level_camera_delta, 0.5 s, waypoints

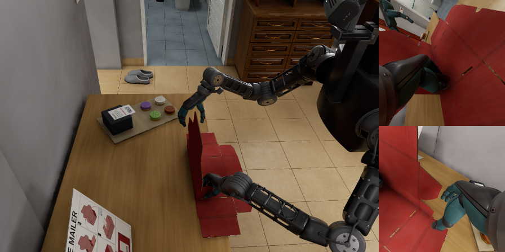R 56 873 1024, 8 97 -24, -95 0 -31, 70, tips 15 5 124, 21 89 125, 4 89 126, -12 90 122. L 114 999 723, -43 90 -8, 22 2 -97, 0, tips 14 -41 123, 20 -53 125, 4 -51 124, -12 -50 121. Base. Camera 1017, 3 66 75, 100 -5 0

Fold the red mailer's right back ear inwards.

R504584513500500500501t500500500i500501500m500500500r500500500 L506526498499500496500t506468483i500519491m501509496r501504498 B500500500
